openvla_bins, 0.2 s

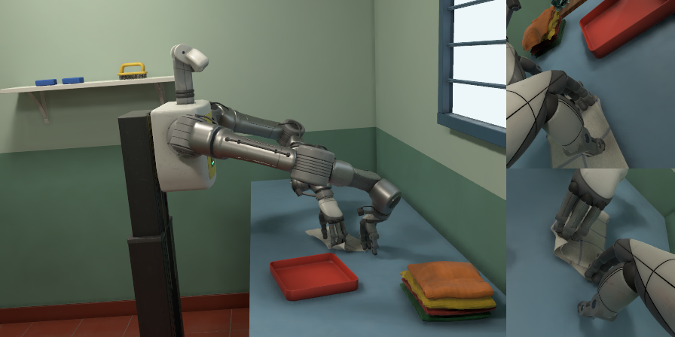R 399 271 1691, 8 98 16, -17 -14 97, 42, tips 14 22 134, 25 79 136, 6 80 135, -11 81 131. L 275 257 1787, 5 95 29, -35 -26 90, 59, tips 12 -13 134, 24 -88 135, 6 -88 135, -11 -89 131. Base. Camera 1482, -7 -97 -22

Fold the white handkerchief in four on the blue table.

128 128 128 128 128 128 103 128 128 128 128 128 127 128 128 128 128 128 128 125 129 126 128 128 128 146 128 128 128 128 128 128 128 128 128 128 128 128 128 128 128
